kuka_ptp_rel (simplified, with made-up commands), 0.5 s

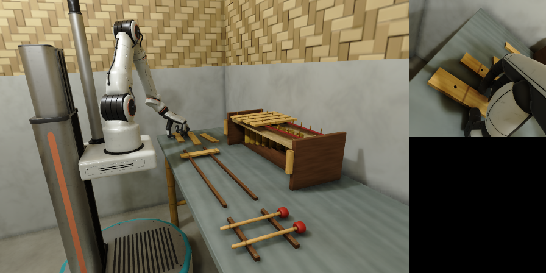R joints -64 23 127 -82 41 118, 375 388 -2, 0 0 -100, 100 -3 0, 17, tips 24 39 155, 25 94 156, 9 61 95, -14 58 85, -30 57 77. Torso joints 418. Base. Camera 111 -1031 434, 28 91 -29, 95 -31 -4

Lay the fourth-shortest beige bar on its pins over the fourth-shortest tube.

PTP_REL {A1 0.72, A2 -7.42, A3 0.75, A4 7.26, A5 2.52, A6 -11.33}
GRIP(2.8)
SET_thumb({thumb_x 0.1, thumb_y 0.9, thumb_z -0.4})
SET_middle({middle_x 0.0, middle_y 2.0, middle_z -4.1})
SET_ring({ring_x -0.3, ring_y 1.4, ring_z -3.3})
SET_little({little_x -0.8, little_y 1.3, little_z -3.1})
